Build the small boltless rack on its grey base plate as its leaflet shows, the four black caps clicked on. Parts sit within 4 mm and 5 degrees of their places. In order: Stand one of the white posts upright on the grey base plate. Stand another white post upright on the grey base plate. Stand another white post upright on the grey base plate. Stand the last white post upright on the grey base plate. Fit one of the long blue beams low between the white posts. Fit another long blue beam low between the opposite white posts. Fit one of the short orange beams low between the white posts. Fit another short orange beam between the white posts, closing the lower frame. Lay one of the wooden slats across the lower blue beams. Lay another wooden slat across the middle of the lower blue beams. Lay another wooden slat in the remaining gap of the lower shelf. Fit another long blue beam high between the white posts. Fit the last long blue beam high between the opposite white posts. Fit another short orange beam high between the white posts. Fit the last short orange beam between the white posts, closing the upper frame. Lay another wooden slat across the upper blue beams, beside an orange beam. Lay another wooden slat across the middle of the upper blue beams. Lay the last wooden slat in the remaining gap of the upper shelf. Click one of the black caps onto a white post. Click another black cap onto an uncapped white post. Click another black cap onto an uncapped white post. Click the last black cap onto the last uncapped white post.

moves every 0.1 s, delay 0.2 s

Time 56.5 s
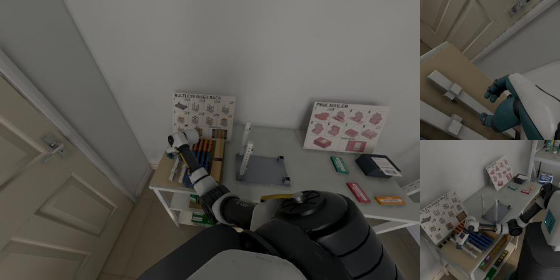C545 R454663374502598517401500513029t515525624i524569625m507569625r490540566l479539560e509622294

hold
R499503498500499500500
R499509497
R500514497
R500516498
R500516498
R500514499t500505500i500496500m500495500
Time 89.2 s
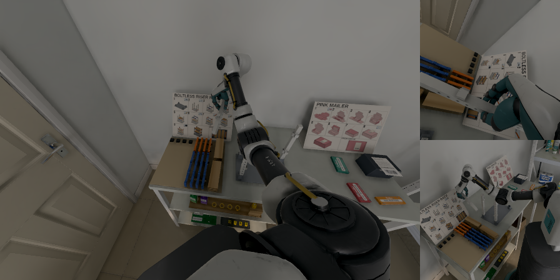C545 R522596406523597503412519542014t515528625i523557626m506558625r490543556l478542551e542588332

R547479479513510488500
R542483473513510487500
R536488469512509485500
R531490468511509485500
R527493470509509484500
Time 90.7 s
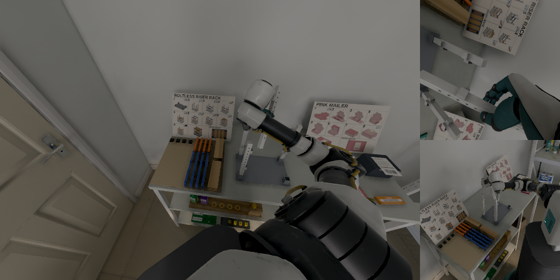C545 R569594376584551518461536585014t516528625i523557626m506558625r490543556l478542551e595590304

R525526471508509482500e514507473
R526525469508509483500e508521470
R527525468508509483500e504530465
R526523469508510484500
R525523471507510485500
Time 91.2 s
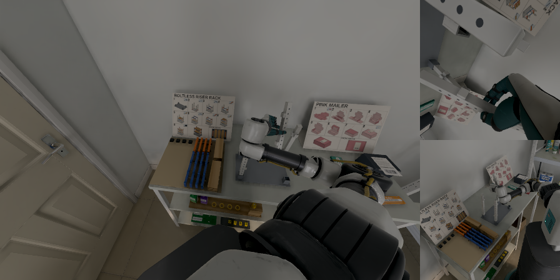C545 R584607360598520508486531594014t515528625i522557626m506558625r490543556l478542551e603592291

R523524477506511486500
R520527485506511487500
R515530492505511489500
R511532497503509492500
R507530497502506495500
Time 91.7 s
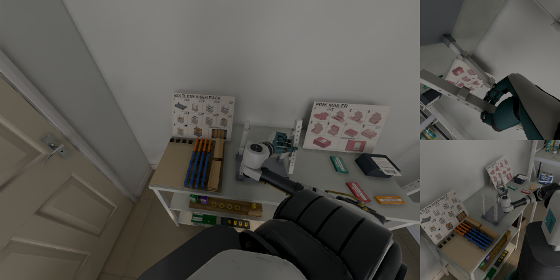C545 R594618352600501493506523597014t515528625i522557626m506558625r490543556l478542551e596610275

R505526496
R502515496
R500506498t501523492i498484493m500492497
hold
hold
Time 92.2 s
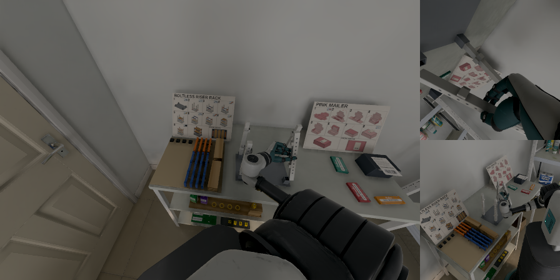C545 R596628350599497488512521597014t515528625i523557626m506558625r490543556l478542551e590617270

hold
hold
hold
R498498501
Rt504523493m500491496
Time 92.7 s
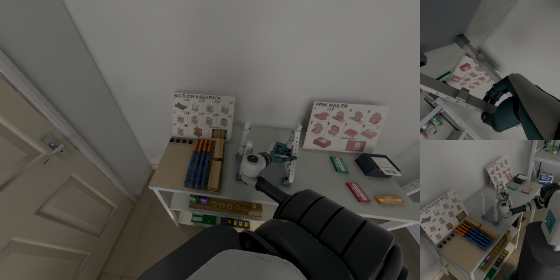C545 R596628350599497488512521597014t513528624i523556626m506558626r490543556l478542551e590617270

hold
R498498500
hold
hold
R497490503503498499500
R495485506506496498500
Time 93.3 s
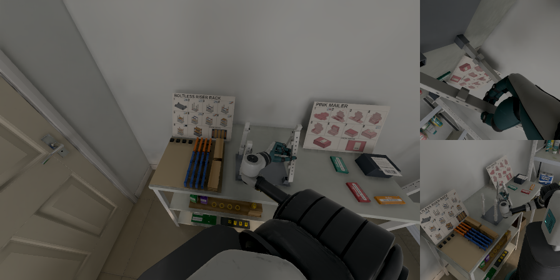C545 R596628351599497488512521597014t514528625i523556626m507558626r490543556l478542551e590617270

R497494505506496498500
R500509501504498499500
R502513498
R500506499
hold
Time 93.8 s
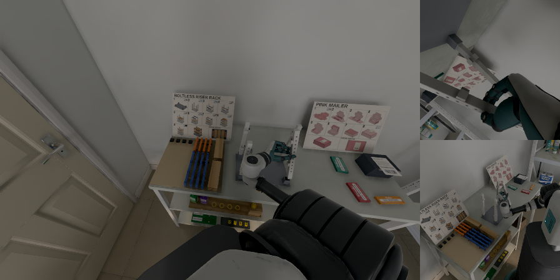C545 R596629352600496492509514599014t514528625i523556626m507558626r490543556l478542551e590617269

Rt504524493
hold
R499499500
R499502500
R499503500500501500500
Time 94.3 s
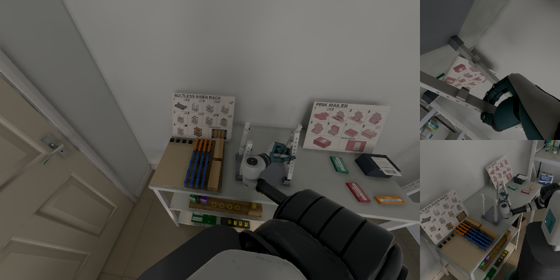C545 R596629352600496492509514599014t515528625i523556626m507558626r490543556l478542551e590617269

R498504501
R497502502
R496501503
R496499504
R496498504500500501500
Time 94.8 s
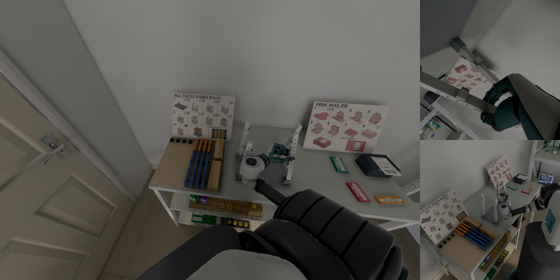C545 R596631352600496491509514599014t515528625i523556626m507558626r490543556l478542551e588619269

R498498502501500501500
R500498498503500502500t505524492
R502498496504500503500
R503498495505501503500
R503498495504501503500
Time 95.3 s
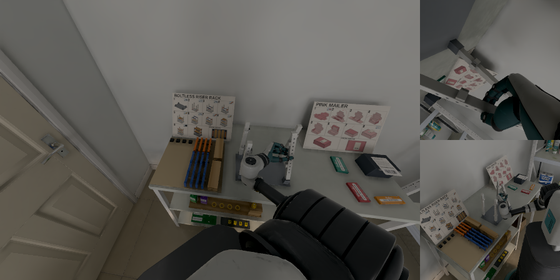C545 R596631353600499491509511599014t514528625i523556626m507558626r490543556l478542551e588619269

R503499495504501503500
R503499495504500503500
R502499495504500502500
R502499495504500502500
R502498495504501502500
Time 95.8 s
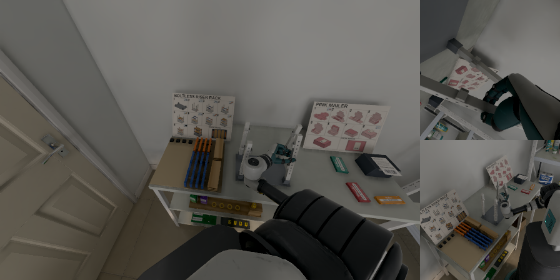C545 R598631350599505490510505599014t514528625i523556626m507558626r490543556l478542551e592616268

R503498495504501503500
R502499495503500503500
R502500495503500503500
R502500495503500502500
R502500495504501502500
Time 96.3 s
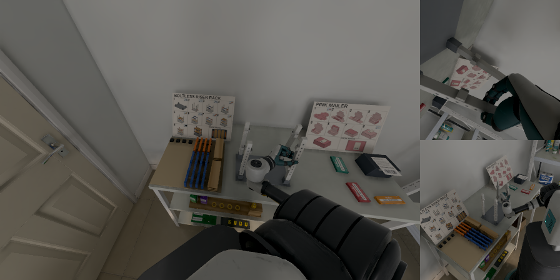C545 R600632348599510490510500599014t514528625i523556626m507558626r490543556l478542551e595613267

R502501495504500502500
R502501495503500502500
R502502496503500502500t506524492
R502502496503500502500
R502502496503500502500
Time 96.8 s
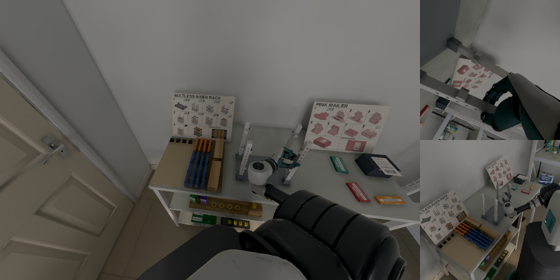C545 R601633345598515490511495599014t515528625i523556626m507558626r490543556l478542551e598610266

R501502497
R500503498
R499505499
R498505500
R498505501
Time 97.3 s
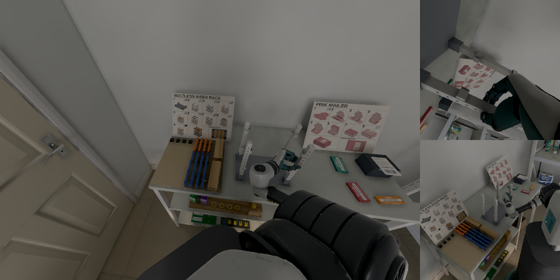C545 R602636344598516490511493599014t515528625i523556626m507558626r490543556l478542551e599609265

R498505501
hold
hold
Rt505523493i497485494
R499499500t503511497i499493497m499496498
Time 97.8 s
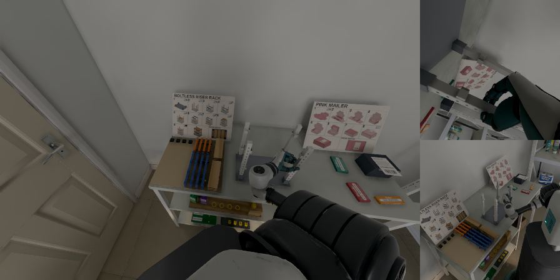C545 R602638344598516490511493599015t515527625i524557626m507558626r490543556l478542551e597611264

R499499499t500499500i500501500m500501500
R498499499t500498500i500502500m500502500
R497499500t500496500i500504500m500504500
R491498501t500493499i500512499m500511499r500499502l500499502
R483496502t501500500i500506500m500504500r500499504l501498503
R473495501499500501500t500506500i500502500r500499503l500499502
R467495500498499503500t500508500i500497500m500497500r500499506l501499505
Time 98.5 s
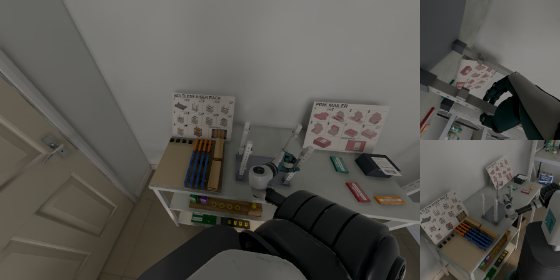C545 R600638344598516490511493599030t515521624i524567625m507567625r490542558l478541553e595614263

R463498495494497506500
R461500489491495510500l500500503
R463502484488493513500r500500502l500500502
R465503482487492514500r500500502
R468504482487492514500
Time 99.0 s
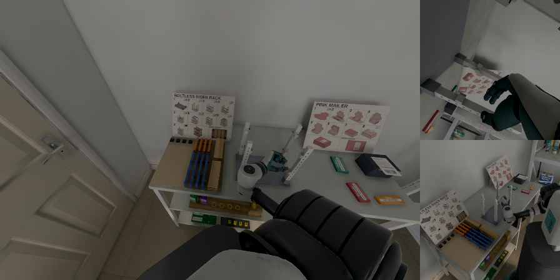C545 R583638341596527494505505600020t515529624i524564625m507564625r490541564l478540558e582624258

R470504483488492514500l500500501
R472504484488492514500
R472504485488491514500
R472504487489492514500
R471503489489492513500
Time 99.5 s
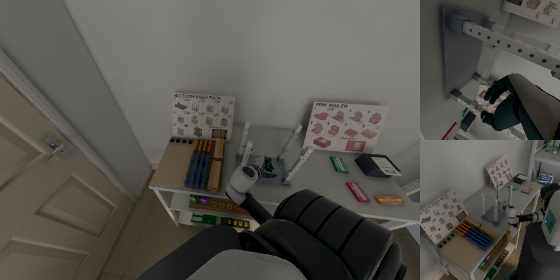C545 R571641334589545499490522597020t515529624i524564625m507564625r490541565l478540559e574628250

R470503492489491513500l501499500
R469504495489491513500
R468504497490490513500
R466504500490490513500
R464503504490490512500
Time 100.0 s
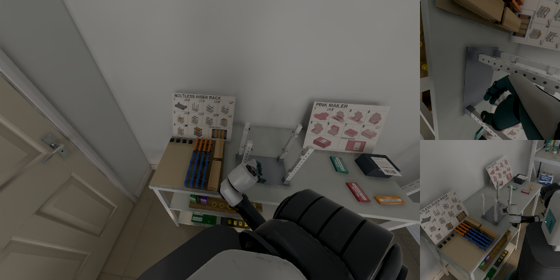C545 R557644330577563501470535589020t515529624i524564625m507564625r490541566l479539559e564632248

R462503507490489512500
R460503513490489512500
R458503517490488512500
R455502523490487512500
R452502526490486512500
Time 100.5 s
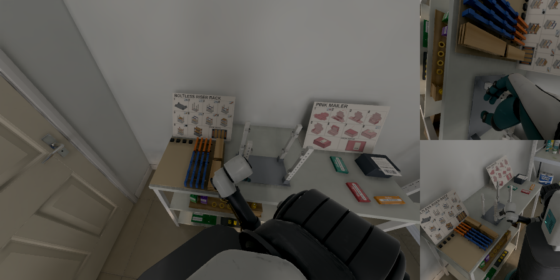C545 R540646333563578502448541575020t515529624i524564625m507564625r490541566l479539559e552636257

R449501528489486512500
R447500528489486512500
R446500527490485513500
R445501526491485513500
R444501525491485513500
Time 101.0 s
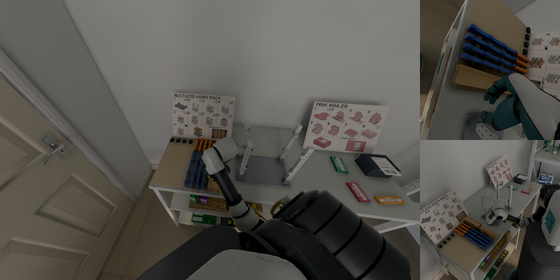C545 R513648346545589499423539550020t515529624i524564625m507564625r490541566l479539559e538635275

R443501524492486513500
R443502523492485513500
R445504522492486513500
R450509520493487512500
R457514516494489510500
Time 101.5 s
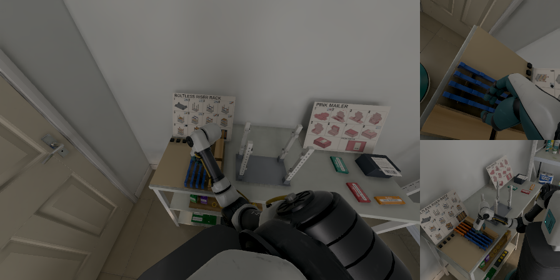C545 R489649356529596495408529527020t515529624i524564625m507564625r490541566l479539559e523628291

R472521509496493507500
R486523504499496504500
R497518500500499502500
hold
hold
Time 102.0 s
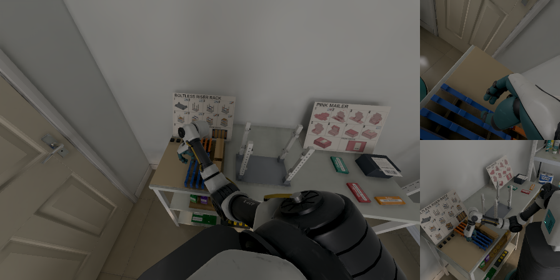C545 R474659362518598490403519512020t515529624i524564625m507564625r490541566l479539559e518624296

hold
hold
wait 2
R500498497
hold
hold
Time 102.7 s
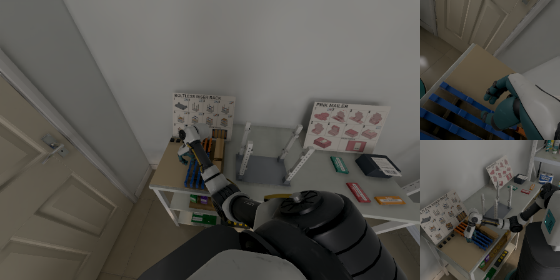C545 R474659362517598490402519512020t515529624i524564625m507564625r490541566l479539559e519624295

hold
R499505499
R499512499
R499518499
R500518499
R500516499
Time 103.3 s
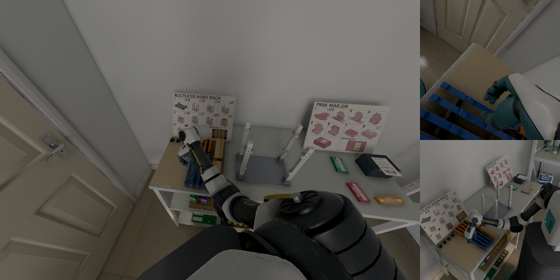C545 R474662362517598490402519512020t515529624i524564625m507564625r490541566l479539559e519625295

R500513498t500505500i500495500m500495500
R500508498
R499504498t500505500i500495500m500494500
R499501499t500505500i500495500m500494500
Rt500500499i500495500m500499500
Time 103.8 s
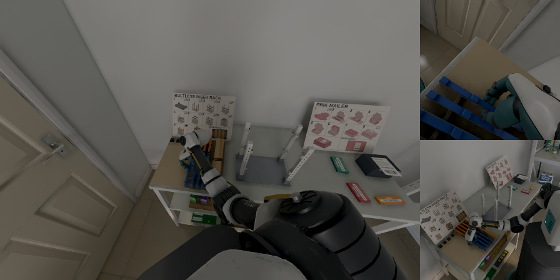C545 R474669362517598490402519512011t515533625i524559625m507559626r490541566l479539559e519625294

R500499499t501507498i499498499m499498498
Rt501514495i499496498m499495497r500500497l500501498
Rt502520493i498494497m499493496l501500497
R500497499t502518494r500500497l501500497
R500489499i498492497m500492497r500500497l501500498
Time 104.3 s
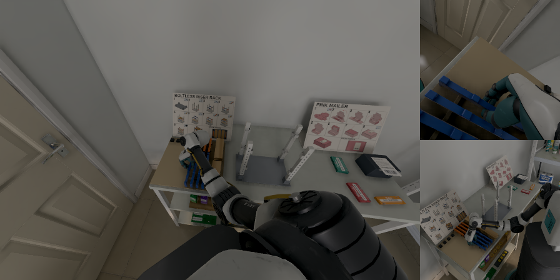C545 R473670362517598490402519512008t515535624i524557625m506558625r490541564l479539558e519625294

R500479499t502516495l500500498
R500469500r500500497l500500498
R501464501501501500500
R505459507501504500500m499491496r500501497l500501498
R510455514502508500500
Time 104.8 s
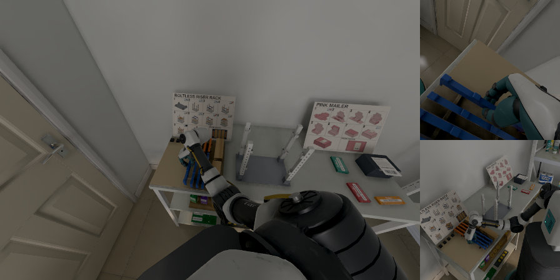C545 R474662362517598491402519512007t515536624i523558625m507558626r490540560l479539554e519624295

R516452520503511501500
R519451522504513501500r500501498l500501498
R521450524504514502500
R521451523504515502500
R522450523504515502500r499501499l500501500
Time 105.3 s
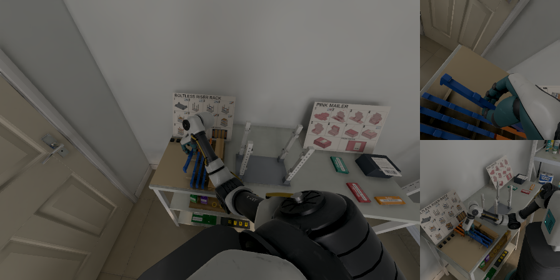C545 R480641370515599493405516528007t515536624i523558625m507558626r490542557l478541552e524620304

R523451522504515502500
R524450522505515503500
R525451521505515503500
R526451520505515503500
R528452519505516503500
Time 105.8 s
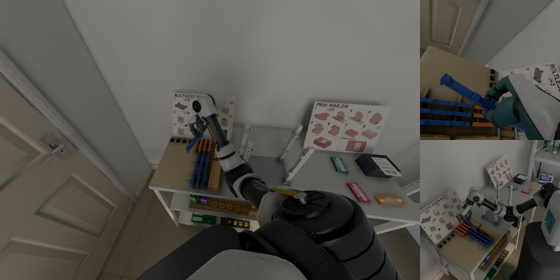C545 R490619382509600496415510551007t515536624i523558625m507558626r490543556l478542551e533613314

R530455520505516504500
R534458520505517505500
R538465522505517506500
R541471524505516506500
R540478523505514506500t501515495
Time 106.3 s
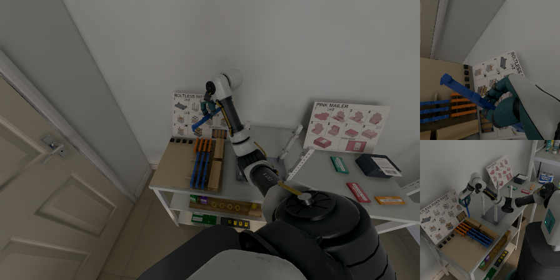C545 R506597394501600503433499574007t515536624i523558625m507558626r490543556l478542551e546603322

R534483520504512505500
R521489512502508504500
hold
R500497499501501500500
hold
